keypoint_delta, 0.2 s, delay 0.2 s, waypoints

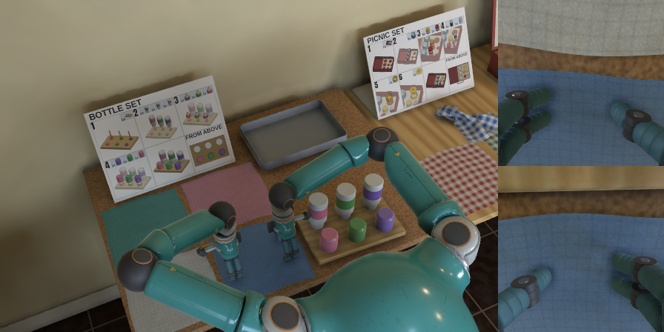R 24 1386 970, 1 100 1, 38 0 -93, 54, tips 0 -36 146, 12 35 147, -12 35 147. L -133 1385 909, 1 100 0, -37 0 93, 54, tips 0 36 145, 12 -35 147, -12 -35 147. Base. Camera 1405, -4 73 68, 100 6 0

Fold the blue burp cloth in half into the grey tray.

R499506500499500505502500497t500500500i500500499m500501499 L500506500502500496498500504t500500500i500500500m500500500 B500500500
